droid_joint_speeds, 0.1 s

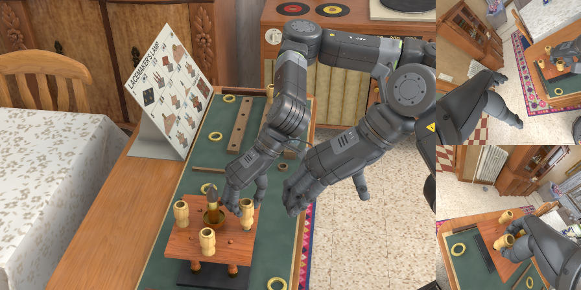R joints 98 21 -94 101 62 -67 66, 494 32 208, 3 3 -100, 92 38 4, 25, tips 15 27 124, 23 68 125, 6 66 125, -10 43 56, -22 42 51. L joints 116 59 -67 116 90 -104 57, 380 247 432, 0 0 -100, -100 0 0, 96, tips 15 12 123, 21 -106 124, 4 -106 125, -13 -107 122, -28 -104 102. Torso joints 363. Base. Camera 545 818 994, 0 -79 -61, -100 4 -6

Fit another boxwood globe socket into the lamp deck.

[0.01, 0.01, 0.01, 0.01, 0.01, -0.01, 0.00, 0.89, 0.000, 0.000, 0.000, 0.000, 0.000, 0.000, 0.000, 0.000, 0.000, 0.000, 0.000, 0.000, 0.000, 0.000, 0.000, 0.00, 0.01, 0.00, 0.00, 0.00, 0.00, -0.01, 0.00, 0.000, 0.000, 0.000, 0.000, 0.000, 0.000, 0.000, 0.000, 0.000, 0.000, 0.000, 0.000, 0.000, 0.000, 0.000, 0.000, 0.000, 0.000, 0.00]
